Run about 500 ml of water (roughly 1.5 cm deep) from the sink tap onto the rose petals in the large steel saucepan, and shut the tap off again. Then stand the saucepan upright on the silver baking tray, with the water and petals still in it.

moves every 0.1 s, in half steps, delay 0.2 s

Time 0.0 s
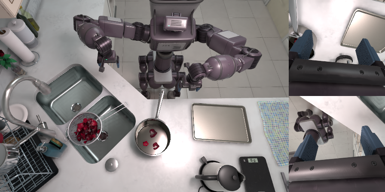C566 R448715396500600500400500498094e400696463 L565719358500600501600500502094e644686389

hold
E490494
E465480
E431461
L500500500 E402445
E390438
E399443
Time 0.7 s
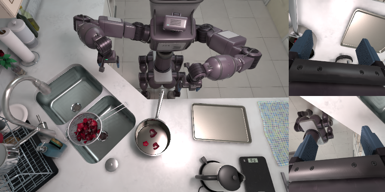C566 R448715396500600500400500498094e400696463 L565719358500600501600500502094e644686389

E427459
hold
hold
hold
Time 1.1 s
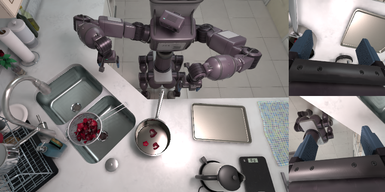C566 R448715396500600500400500498094e400696463 L565719358500600501600500502094e644686389

hold
hold
hold
R492496499497502500500 L500500500502498503500
R482488499494502499500 L501502502506494508500
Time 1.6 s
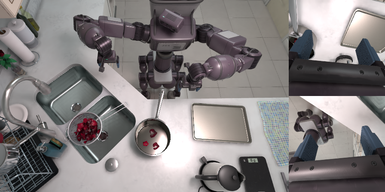C566 R448715396500600500400500498094e400696463 L565719358500600501600500502094e644686389

R465478497492504499500 L504504502512486516500
R449466497487508500500 L504506502519480524500
R427454494480512500500 L503508500526472530500
R408444493474514500497 L500512503534466534500
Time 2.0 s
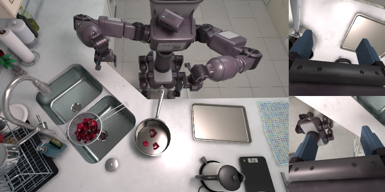C566 R443712396501600496400501500094e400697465 L565720359492600506599507508094e646688389

R396438491470516498500 L495514504538460536500
R390436490468518498495e494516535 L490516503543458535500
R388436487466520499500 L486516501543456532500
R385438486464520500497 L483516501546458530500e528540506
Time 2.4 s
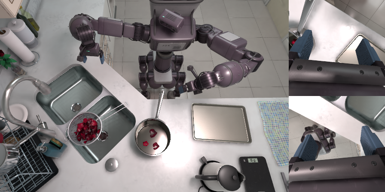C566 R425700394501598478401503510094e398701472 L565722359466591524590524536094e653696390

R384438482462522500500 L480516500548458528500
R383440478459524499500 L479518499550458524500
R382442473456524499500e499508511 L474518500550458522500
R381446472453526499496e499506511 L473516498550458522500
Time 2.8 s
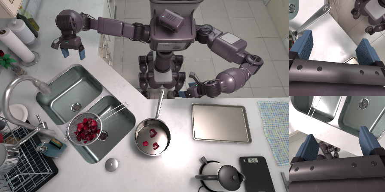C566 R402687391497589455403508523088e397704476 L561725359440571536569523569094e659704391

R378450469448528498500e497510510 L472516499552458520500
R382456463445530498500e498512507 L472516497555458518500
R391466459445532498500 L469516496555460515500
R404478456448530498497 L468514495555462515500
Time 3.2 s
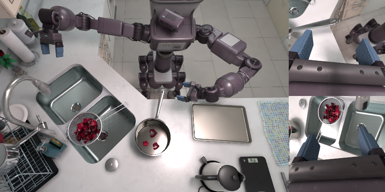C566 R378676385488569429409520535084e397706478 L555729359420548537543502590094e662712392

R426486461453526499500 L468510495555462515500
R446494471462520500500 L469510496557462514500e507526505
R467498478473514501500 L471510495557462514500e507520505
R480500485483508501500 L469510494557464511500
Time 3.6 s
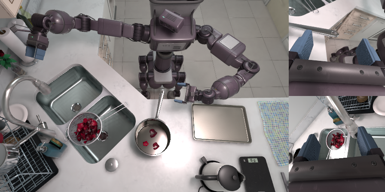C566 R360672378474543414417535543081e396709479 L549731358408526528519468593094e664720392

R491500492493504501500 L469508494557466511500
R498498497497502500500 L472504494554468511500
L476502496546472510500
L482502496536476507500
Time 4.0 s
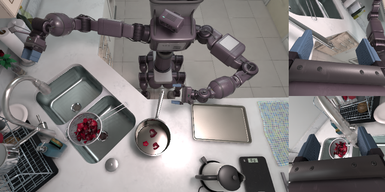C566 R356672375469534411419540543081e396710480 L543733357401511511501434575094e665724393

L488500497525484503500
L493502498517490502500
L496498498
hold
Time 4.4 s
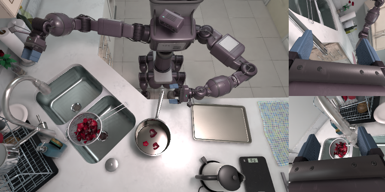C566 R356672375469534411419540544081e396710480 L539733356400506498494418557094e665726392

hold
hold
hold
R501508494e498510491 L502508499
R501526489503500500500e497536477 L501528494503500500500e503536490
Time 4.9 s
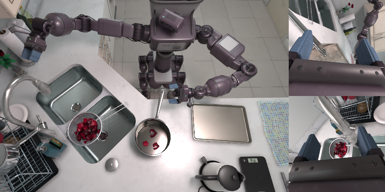C566 R356672375469534411419540544081e396710480 L539733356400505497494417556094e664726392

R500548484504500499500e496566462 L501552492506500501500e507566479
R499564483504500499500e495588455 L500568490e510580471
R499566488e496596460 L501564494e512576470
R498550501500500500500e498586466 L500548503e512562470
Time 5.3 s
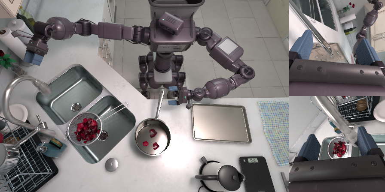C566 R356679373469536412419539544081e395717476 L539741355400505497494416554094e665733390

R499540508e498578468 L499538506e512550470
R501536507498500501500e499574470 L500536503e512542470
R500530510497500500500e499570470 L500528503497500500500e512532470
R500510516494500499500e500552474 L501506507496500501500e509514475
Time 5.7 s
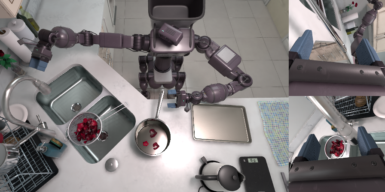C566 R356690372469537412419539545081e395734468 L539751355400505497494416554094e667746384

R501494517 L499490508e506498488
R500492510 L499490506e500496497
Le498500501
hold
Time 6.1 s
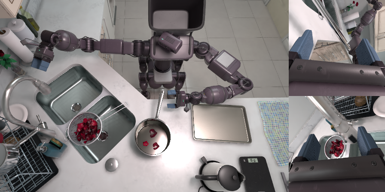C566 R356691375469534411419540543081e395745463 L539753356400505497494417556094e669750379

L500508497500500500500
R500502497 L500502500
R498502497 L491500502
R494506487500500500496 L482504499
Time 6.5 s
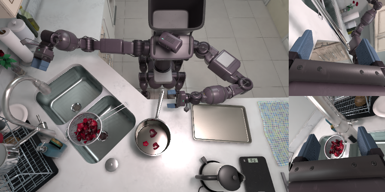C566 R356692375469534411419540544081e395745464 L539753356400505497494417556094e669750380

R489514470 L463508499
R485516458500500500494 L450508498
R479520448 L442508500
R477524442501500502500 L442510500
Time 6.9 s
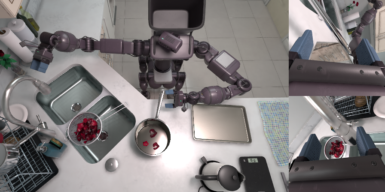C566 R355693371469534411419540544075e395744463 L534753356400505497494417556094e666750377

R479524438 L452508500
R484524441 L464504500499502498480
R508516453500506500500 L481502502490502497500
R537510466500512500500 L493502501482502499500
